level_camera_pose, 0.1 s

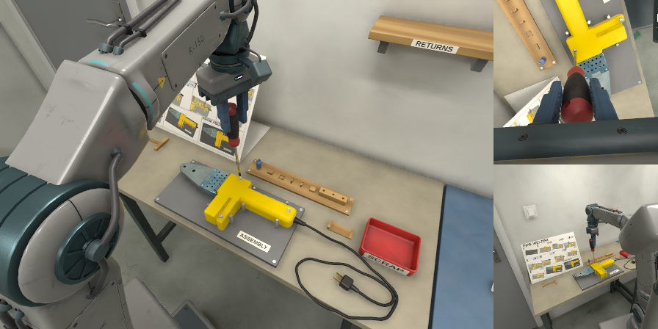R -36 336 425, 0 100 0, -76 0 -65, 32. Camera 567, -2 74 67, 100 3 0
R491584356500600500424500435032

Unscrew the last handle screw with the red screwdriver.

R491584357500600500401500485023
